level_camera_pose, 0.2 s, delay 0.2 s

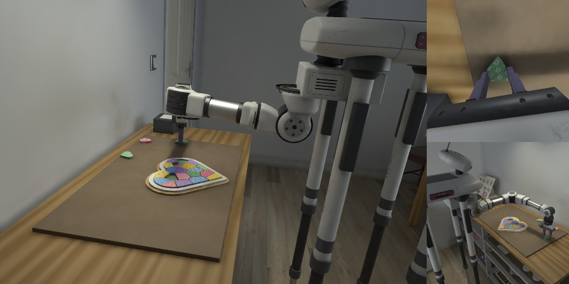R -117 476 1369, -1 100 0, 5 0 -100, 41. Base. Camera 1332, 2 33 94, 100 -7 0
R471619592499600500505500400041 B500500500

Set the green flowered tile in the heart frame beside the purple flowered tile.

R471611587498600499528500404035
